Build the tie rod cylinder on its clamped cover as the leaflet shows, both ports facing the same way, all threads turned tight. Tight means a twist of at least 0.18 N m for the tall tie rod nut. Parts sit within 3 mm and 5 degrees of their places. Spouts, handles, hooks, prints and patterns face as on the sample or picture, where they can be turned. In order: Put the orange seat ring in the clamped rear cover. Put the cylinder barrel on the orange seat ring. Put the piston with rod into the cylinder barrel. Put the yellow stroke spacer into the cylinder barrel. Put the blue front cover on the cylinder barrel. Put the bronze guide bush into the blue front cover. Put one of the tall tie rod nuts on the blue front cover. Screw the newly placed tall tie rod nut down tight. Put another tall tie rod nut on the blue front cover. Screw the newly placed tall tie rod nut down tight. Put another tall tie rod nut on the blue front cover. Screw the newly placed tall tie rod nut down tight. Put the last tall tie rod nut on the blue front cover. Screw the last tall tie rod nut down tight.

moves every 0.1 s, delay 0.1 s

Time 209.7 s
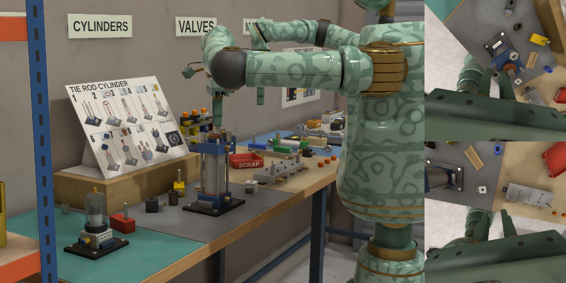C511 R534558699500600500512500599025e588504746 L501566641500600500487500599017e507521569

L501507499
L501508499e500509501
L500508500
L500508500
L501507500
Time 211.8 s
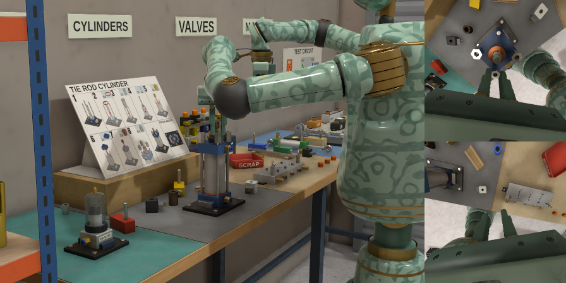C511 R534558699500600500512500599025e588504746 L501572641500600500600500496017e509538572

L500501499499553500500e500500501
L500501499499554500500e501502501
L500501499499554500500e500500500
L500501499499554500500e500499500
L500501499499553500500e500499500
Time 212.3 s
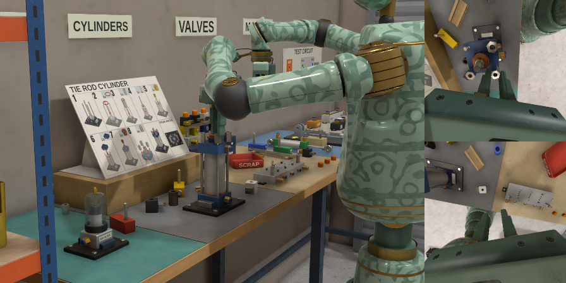C511 R534558699500600500512500599025e588504746 L501572641500600500554500416017e509538572

L500500499499553500500e500499500
L500500499499553500500e500501500
L500500499499553500500e500501501
L500500499500553500500e500500500
L500500499500553500500e499496499
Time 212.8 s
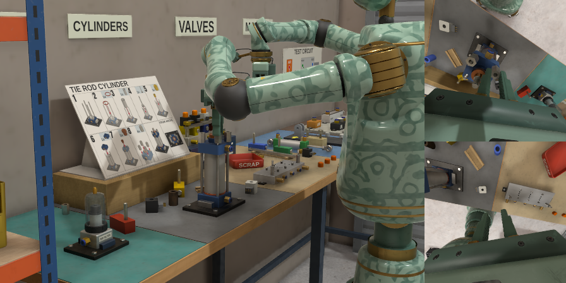C511 R534558699500600500512500599025e588504746 L501572641500600500462500407017e509539572

L500500499499553501500e500498500
L500500499499553501500e500501501
L500500499499553500500e500501501
L500500499499553500500e500500500
L500500499500550500500e500500500
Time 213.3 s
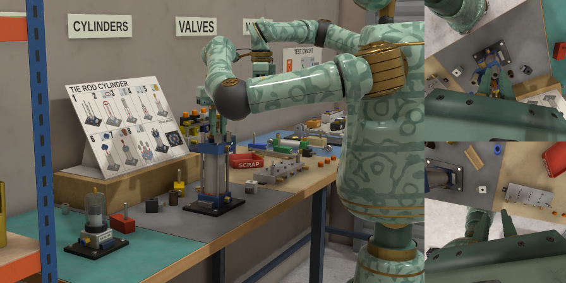C511 R534558699500600500512500599025e588504746 L501572641500600500403500478017e509539572

L500500499500532500500
hold
L500500499500502500500
hold
hold
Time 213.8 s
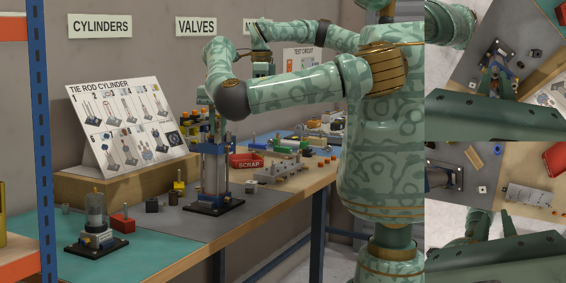C511 R534558699500600500512500599025e588504746 L501572641500600500401500516017e509539572

L500500499499500500510
L500500499499500500508
hold
hold
L501499500500496500500
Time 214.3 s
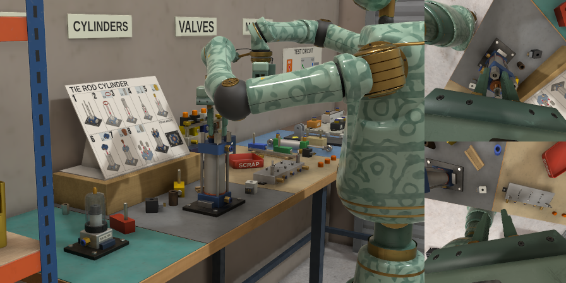C511 R533558699500600500512500599025e588504746 L501572641500600499401500516025e509539572

L501499500501477501500
L500498500501457501500
L500497500501447500500
L500497500500445500500
L501499500500444500500
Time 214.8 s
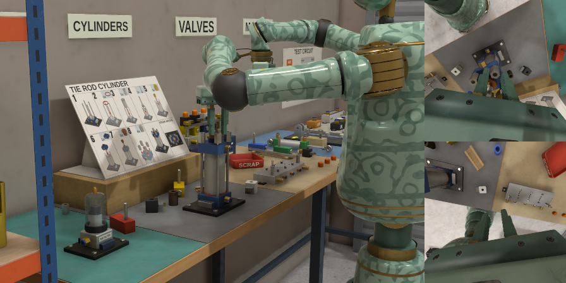C511 R534558699500600500512500599025e588504746 L501572641500600500410500456025e508533571

L501499500501445500500
L501499500501445500500e499485497
L500499500501445500500
L500499500500445500500
L500499500500445500500
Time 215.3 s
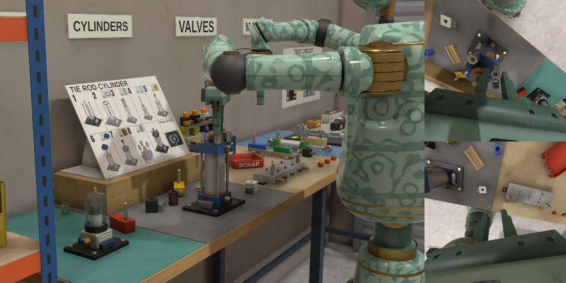C511 R534558699500600500512500599025e588504746 L501572641500600500488500401025e507524569

L501499500500444500500
L501499500501444500500
L501499500501445500500
L500499499500445500500
L500499500500445500500
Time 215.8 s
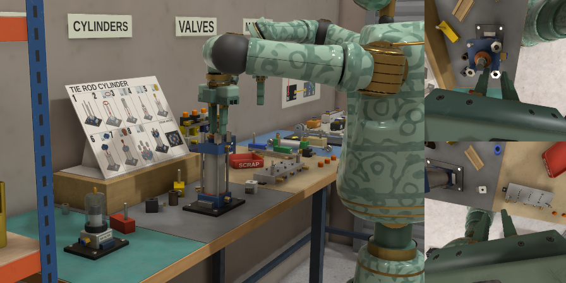C511 R534558699500600500512500599025e588504746 L501572641500600500578500437025e507514569

L501499500501444500500
L501499500501445500500
L501499500501445500500
L500499500500445500500
L501499500500445500500
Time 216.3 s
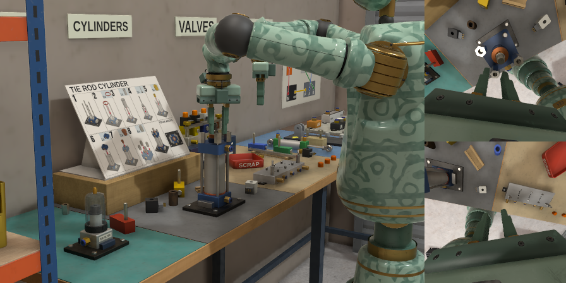C511 R534558699500600500512500599025e588504746 L501572641499600500595501533025e509504570

L500499500501445500500
L501500500501445500500
L501501500501445500500
L500501500501445500500
L500500500501445500500
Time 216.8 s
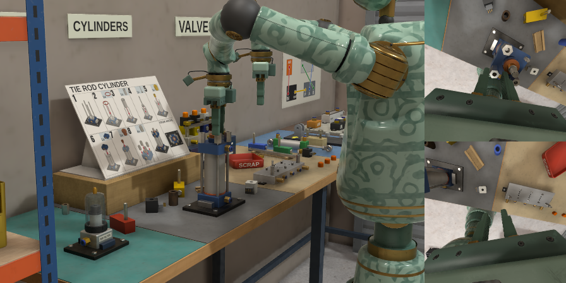C511 R534558699500600500512500599025e588504746 L501572641499600499523501597025e512494573

L501499500501448499500e505490505
L501499500500466500500
hold
hold
L500500499501500500482
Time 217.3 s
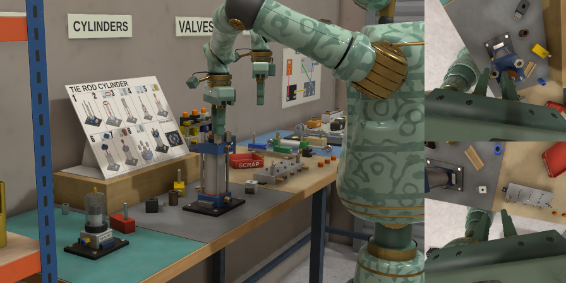C511 R533558699500600500512500599025e588504746 L501572641499600499464501593025e515489575

hold
hold
L500499501500501500500
L500499501500504500500
L500499501500523500500
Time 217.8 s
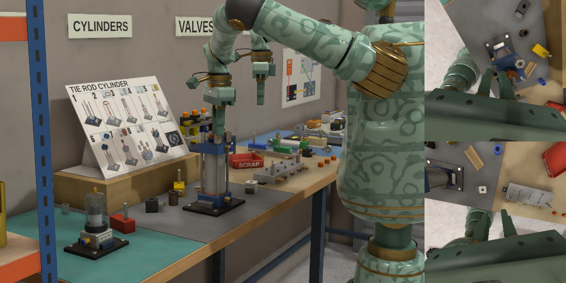C511 R534558699500600500512500599025e588504746 L501572640500600499465500594017e515489575

L500499501500544500500
L500500501499554500500
L500500501499556500500
L500500501500557500500
L500500501500557500500
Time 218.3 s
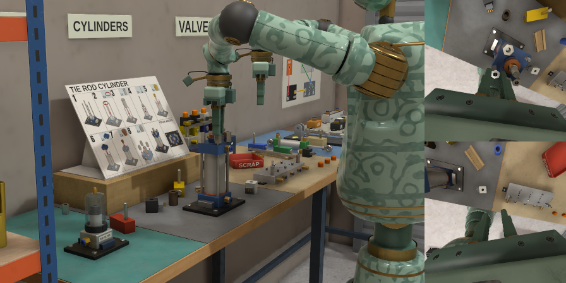C511 R534558699500600500512500599025e588504746 L501572641500600499543501590017e511497572

L500500501500557500500
L500500501500557500500
L500500501500557500500
L500500501500557500500
L500500501500557500500
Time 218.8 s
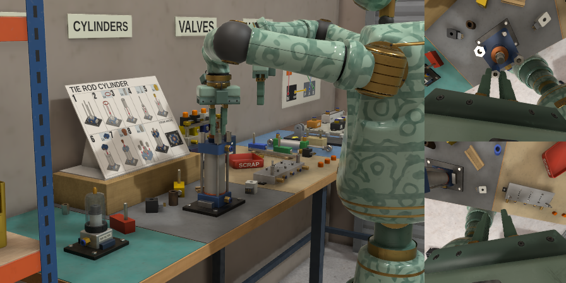C511 R534558699500600500512500599025e588504746 L501572641500600499599500511017e508507569

L500500501500557500500
L500500501500557500500
L500500500500557500500
L500500500500557500500
L500500500500557500500
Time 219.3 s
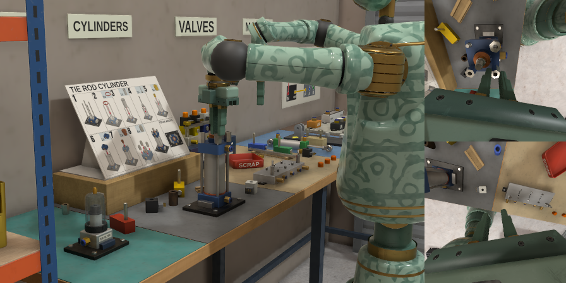C511 R534558699500600500512500599025e588504746 L501572641500600499561499421017e507517568

L501500500500557500500
L501500500500556500500
L501501500500556500500
L501501500500556500500
L501501500499556500500
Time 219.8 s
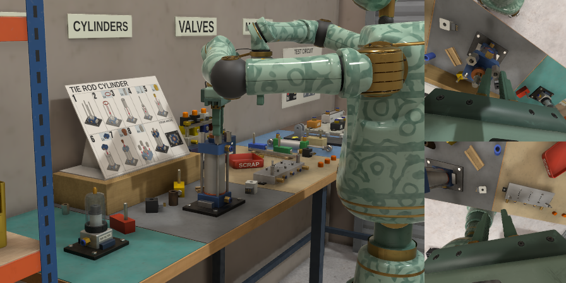C511 R533558699500600500512500599025e588504746 L501572641500600500464500407017e507526569

L501501500499556500500e503521505
L501501499500556500500
L501501499500553500500
L500501499500534500500
L500501499500513500500
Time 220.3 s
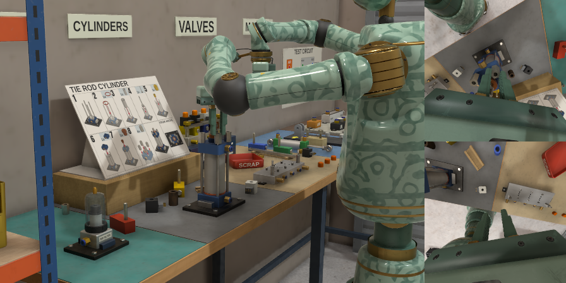C511 R534558699500600500512500599025e588504746 L501572641500600500403500477017e508536571

hold
hold
L500501499500500500510
L500501499500500500508
hold
hold
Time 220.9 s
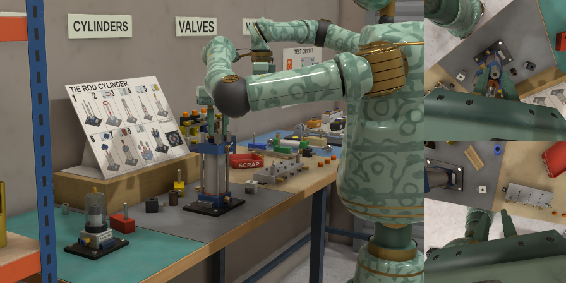C511 R534558699500600500512500599025e588504746 L501572641500600500402500482025e509537571

L501499500500487500500
L501498500500466500500
L501498500500450500500
L500498500500445501500e498484496
L500498500500445501500
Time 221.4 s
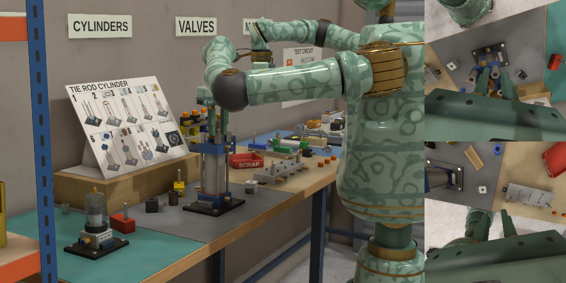C511 R533558699500600500512500599025e588504746 L501572641500600499418500443025e508532570

L501498500501445500500
L501499500501445500500
L500499500501445500500
L500499500500445500500
L500499500500445500500
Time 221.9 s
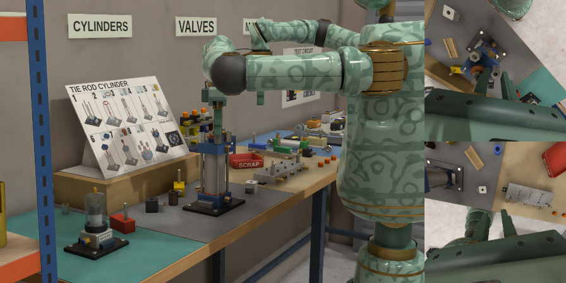C511 R533558699500600500512500599025e588504746 L501572641500600500503500400025e507523569

L501499500501445500500
L501499500501444500500
L500499499500444500500
L500499500500445500500
L501499500501445500500
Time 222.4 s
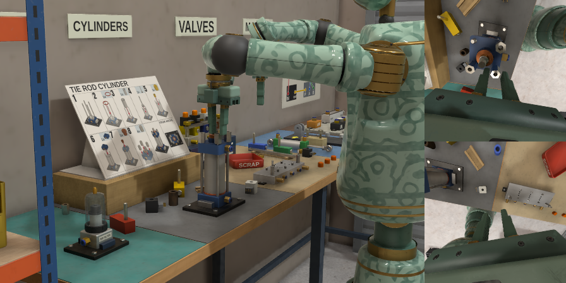C511 R534558699500600500512500599025e588504746 L501572641500600499586500450025e508513569

L501499500501445500500
L501499500501444500500
L500499500501444500500
L501500500500445500500
L501500500500445499500
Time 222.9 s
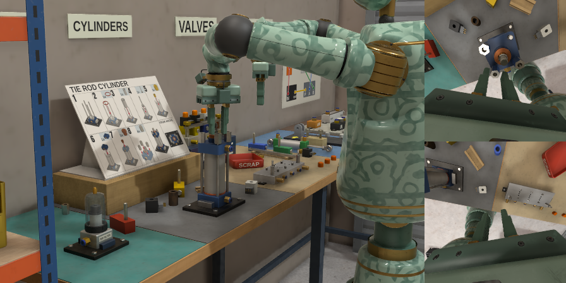C511 R534558699500600500512500599025e588504746 L501572641499600500588501547025e509503570

L500499500501445500500
L500499500501445500500
L501500500501445500500
L501501500501445500500
L501501500501445500500e507485506
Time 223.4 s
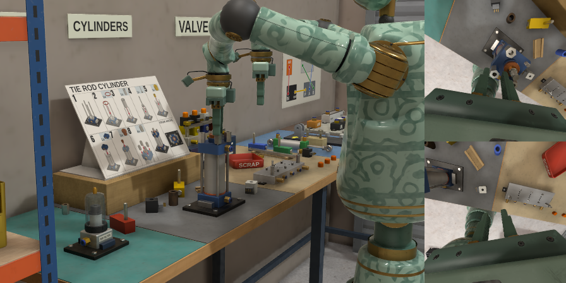C511 R534558699500600500512500599025e588504746 L501572641500600499509501600025e512494573

L500500500500445500500e505491505
L500499499500456500500
L500499500500478500500
L501499500
L501500499500500500500
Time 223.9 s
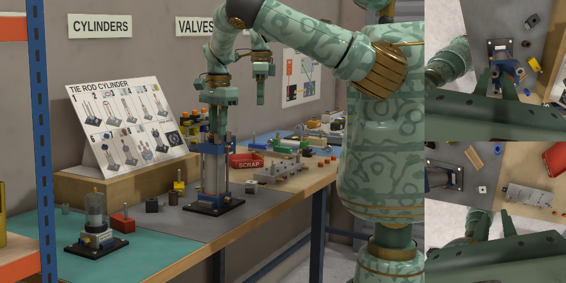C511 R533558699500600500512500599025e588504746 L501572641500600499435500576025e515489576

L500500499500500500482
hold
hold
hold
L500499501501512500500
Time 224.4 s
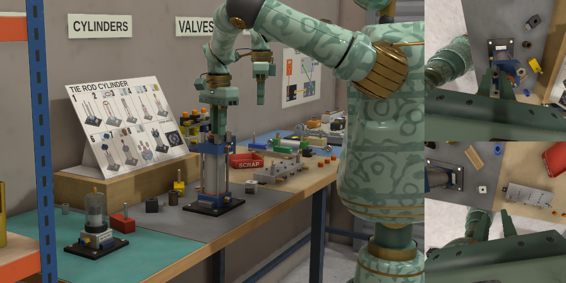C511 R534558699500600500512500599025e588504746 L501572641500600499434501575017e515489576

L500499501500534500500
L500499501500550500500
L500499501500555500500
L499500501500556500500
L499500501500556500500
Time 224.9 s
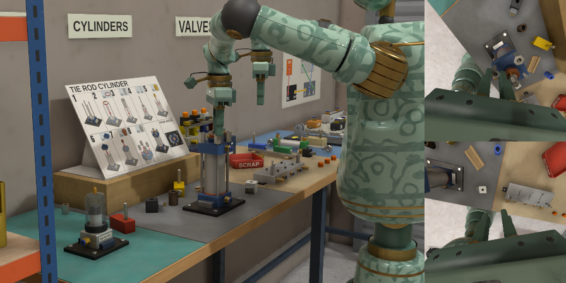C511 R534558699500600500512500599025e588504746 L501572641500600499489501599017e512495573

L499500501500557500500
L499500501500557500500
L499500501500556500500
L500500501500556500500
L500500501500556500500
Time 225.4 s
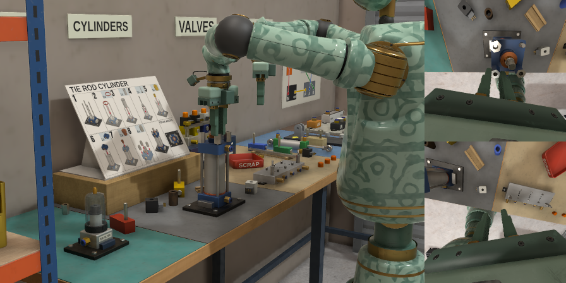C511 R534558699500600500512500599025e588504746 L501572640500600499578500562017e509505569

L500500501500556500500
L500500501500556500500
L500500501500557500500
L500500501500557500500
L500500501500556501500
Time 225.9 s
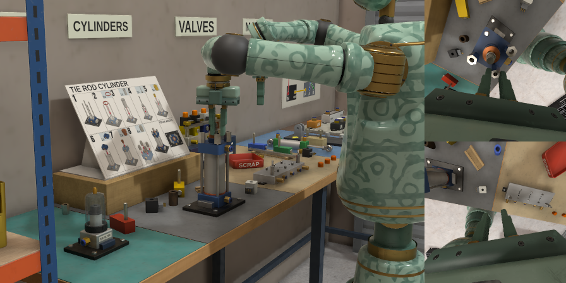C511 R534558699500600500512500599025e588504746 L501572641500600499595500467017e507515568

L501500501500556501500
L501500501500556500500
L501500500500557500500
L501500500500557500500
L501501500499556500500
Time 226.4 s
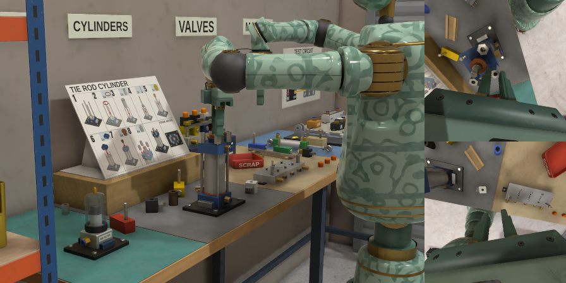C511 R533558699500600500512500599025e588504746 L501572641500600500523500403017e507524569

L501501500499556500500
L501501500500556500500e503522504
L501501499499556500500
L501501499499555500500
L501501499499555499500
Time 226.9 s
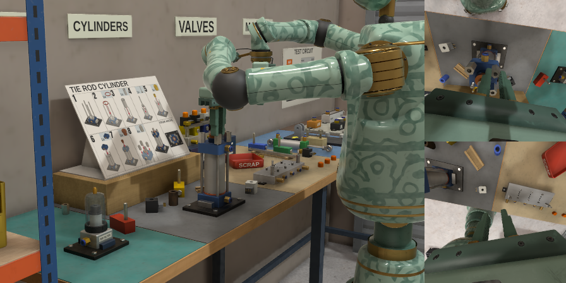C511 R533558699500600500512500599025e589504746 L501572641499600500429499429017e508533571

L501501499500544500500
L501501499500523500500
hold
hold
hold
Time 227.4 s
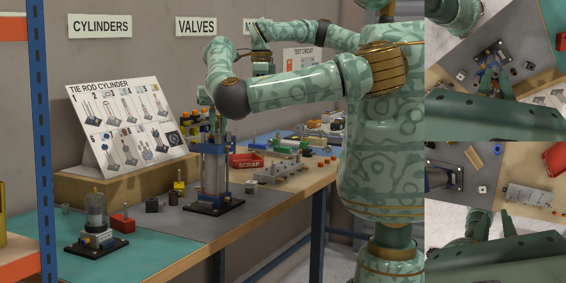C511 R534558699500600500512500599025e588504746 L501572641499600500402499481017e509538572

L500501499500500500510
L500501499500500500508
L501500499
hold
L501499500500488500500e499498500
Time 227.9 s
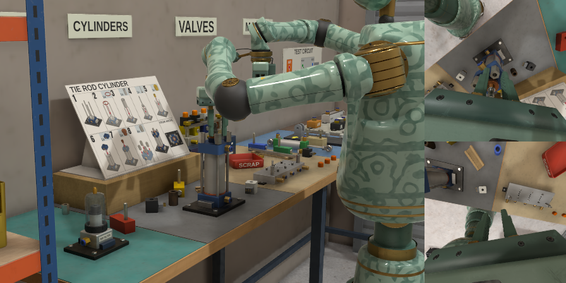C511 R533558699500600500512500599025e588504746 L501573641500600500402499482025e509539572

L500498500500468500500
L500498500500453500500
L500497500500448500500
L500498499501448500500e498485496
L500499499501448500500
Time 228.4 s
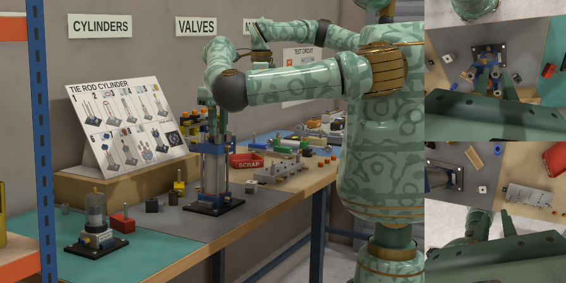C511 R533558699500600500512500599025e588504746 L501572641500600499428499431025e508532571

L501499500501448500500
L501499500500447500500
L501499500500447500500
L500499500500448500500
L500499500501448500500
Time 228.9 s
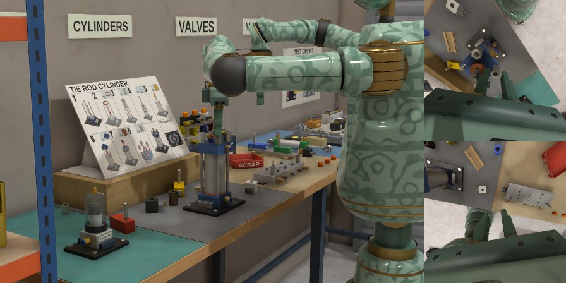C511 R534558699500600500512500599025e588504746 L501572641500600499515499401025e507524569

L500499500501448500500
L501500500500448500500
L501499500500448500500
L501499500501448500500
L500499500501448500500
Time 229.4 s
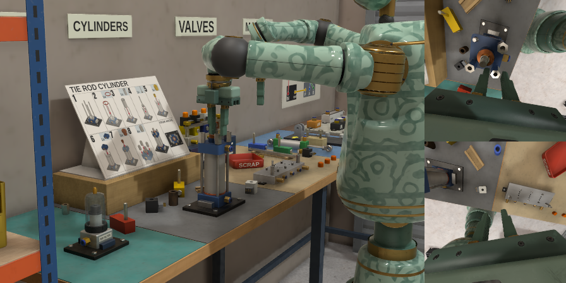C511 R534558699500600500512500599025e588504746 L501572641500600499589500455025e507514569

L500500499500448500500
L500500500500448500500
L501500500501447500500
L501500500501448500500
L501500500501448500500
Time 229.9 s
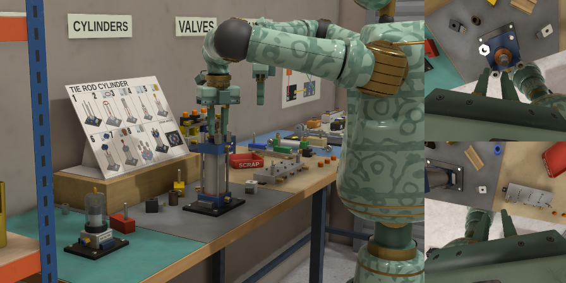C511 R534558699500600500512500599025e588504746 L501572641499600499588501547025e509505570

L501500500501448500500
L500500500500459500500
L500499500500479500500
hold
hold
